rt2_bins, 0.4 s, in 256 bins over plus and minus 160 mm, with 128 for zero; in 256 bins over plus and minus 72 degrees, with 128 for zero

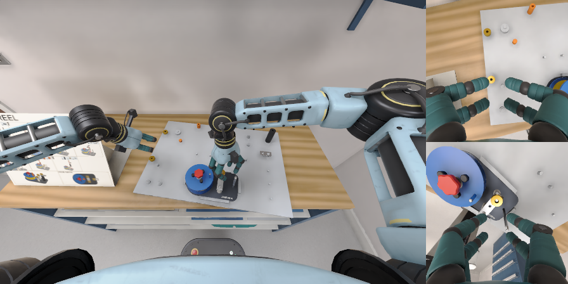R 358 -47 133, -16 -10 -98, 53 -85 0, 31, tips 19 -24 131, 19 24 131, -19 24 131, -19 -24 131. L 464 265 145, 41 -11 -90, -25 -97 0, 21, tips 19 18 109, 19 -18 109, -19 -19 109, -19 19 109. Base. Head 0 52. Camera 129 1 582, 62 0 -78, 0 -100 0

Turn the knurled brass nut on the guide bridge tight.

0 142 127 117 121 137 207 184 128 128 128 128 128 128 128 128 128 128 128 128 128 128 128 128 128 128 208 128 128 128 128 128 128 128 128 128 128 128 128 128 128 128 128 128
